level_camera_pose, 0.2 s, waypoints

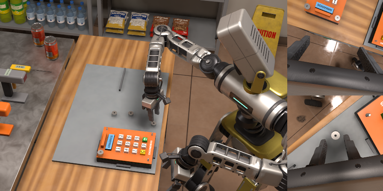R 92 1392 1285, 10 99 -7, -52 0 -86, 39. L 117 1238 838, -43 90 1, 3 0 100, 110. Base. Camera 1472, 2 70 71, 100 -3 0
R523848571510599493448500414039 L529809459457590501503500600110 B500500500

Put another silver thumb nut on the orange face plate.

R523849571511599495457500410039
